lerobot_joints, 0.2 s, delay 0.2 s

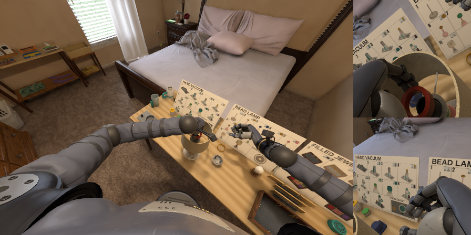R joints 2 67 -33 122 16 -26 108, 480 -222 333, 28 71 -64, 93 -36 0, 22, tips 15 29 125, 21 65 125, 3 65 125, -13 66 122, -27 68 109. L joints 47 18 -74 108 21 -80 55, 466 -45 294, 0 0 -100, -91 42 0, 49, tips 16 -13 124, 24 -77 125, 7 -78 125, -10 -43 56, -22 -42 51. Torso joints 923. Base. Camera 124 12 857, 60 10 -79, 16 -99 0
{"right_j1.pos": 2.3, "right_j2.pos": 67.5, "right_j3.pos": -32.9, "right_j4.pos": 122.1, "right_j5.pos": 16.1, "right_j6.pos": -26.4, "right_j7.pos": 108.4, "right_grip.pos": 22, "right_thumb_x.pos": 14.8, "right_thumb_y.pos": 28.5, "right_thumb_z.pos": 124.6, "right_index_x.pos": 20.5, "right_index_y.pos": 64.9, "right_index_z.pos": 124.9, "right_middle_x.pos": 3.5, "right_middle_y.pos": 65.2, "right_middle_z.pos": 124.9, "right_ring_x.pos": -13.0, "right_ring_y.pos": 65.8, "right_ring_z.pos": 121.8, "right_little_x.pos": -27.3, "right_little_y.pos": 67.7, "right_little_z.pos": 109.4, "left_j1.pos": 46.9, "left_j2.pos": 18.2, "left_j3.pos": -73.8, "left_j4.pos": 108.0, "left_j5.pos": 20.9, "left_j6.pos": -79.8, "left_j7.pos": 54.6, "left_grip.pos": 51, "left_thumb_x.pos": 15.8, "left_thumb_y.pos": -13.2, "left_thumb_z.pos": 124.3, "left_index_x.pos": 24.3, "left_index_y.pos": -76.7, "left_index_z.pos": 125.5, "left_middle_x.pos": 6.6, "left_middle_y.pos": -77.9, "left_middle_z.pos": 125.2, "left_ring_x.pos": -9.9, "left_ring_y.pos": -43.5, "left_ring_z.pos": 55.6, "left_little_x.pos": -22.0, "left_little_y.pos": -42.1, "left_little_z.pos": 50.7, "t1.pos": 923.4, "forward.pos": 0.0, "left.pos": 0.0, "turn_left.pos": 0.0}

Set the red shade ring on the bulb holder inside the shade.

{"right_j1.pos": 2.3, "right_j2.pos": 67.5, "right_j3.pos": -32.9, "right_j4.pos": 122.1, "right_j5.pos": 16.1, "right_j6.pos": -26.3, "right_j7.pos": 108.4, "right_grip.pos": 22, "right_thumb_x.pos": 15.1, "right_thumb_y.pos": 28.0, "right_thumb_z.pos": 124.7, "right_index_x.pos": 20.5, "right_index_y.pos": 64.9, "right_index_z.pos": 124.9, "right_middle_x.pos": 3.5, "right_middle_y.pos": 65.2, "right_middle_z.pos": 124.8, "right_ring_x.pos": -12.9, "right_ring_y.pos": 66.7, "right_ring_z.pos": 122.1, "right_little_x.pos": -27.3, "right_little_y.pos": 67.8, "right_little_z.pos": 109.4, "left_j1.pos": 46.4, "left_j2.pos": 18.4, "left_j3.pos": -74.0, "left_j4.pos": 107.2, "left_j5.pos": 20.4, "left_j6.pos": -78.7, "left_j7.pos": 54.4, "left_grip.pos": 35, "left_thumb_x.pos": 17.0, "left_thumb_y.pos": -29.3, "left_thumb_z.pos": 122.3, "left_index_x.pos": 23.3, "left_index_y.pos": -69.3, "left_index_z.pos": 124.5, "left_middle_x.pos": 6.5, "left_middle_y.pos": -69.6, "left_middle_z.pos": 123.4, "left_ring_x.pos": -10.1, "left_ring_y.pos": -43.0, "left_ring_z.pos": 55.7, "left_little_x.pos": -21.3, "left_little_y.pos": -41.3, "left_little_z.pos": 51.4, "t1.pos": 923.3, "forward.pos": 0.0, "left.pos": 0.0, "turn_left.pos": 0.0}
